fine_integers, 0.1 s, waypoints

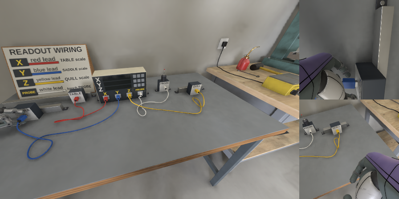R 439 -281 253, -25 56 -79, 88 -21 -43, 15, tips 17 26 107, 17 68 108, 6 44 75, -10 40 66. L 438 637 57, 81 -48 -34, 30 -17 94, 16, tips 14 -35 125, 21 -92 126, 6 -40 64, -10 -38 59. Base. Camera 205 16 382, 80 15 -58, 19 -98 0
43888,-28067,25301,-20389,-14305,-1573,1545,1725,2563,10669,1727,6828,10798,585,4387,7460,-997,4019,6591,43755,63694,5716,17159,9879,6854,1634,1442,-3469,12512,2112,-9166,12576,562,-4040,6425,-989,-3794,5880,0,0,0

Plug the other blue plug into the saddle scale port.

43935,-28070,25384,-20437,-14247,-1605,1544,1712,2492,10668,1691,6882,10775,580,4408,7492,-1001,4005,6506,43698,63761,5695,17155,9881,6854,1319,1458,-3631,12504,2113,-8942,12576,562,-4032,6423,-991,-3796,5871,-17,54,2
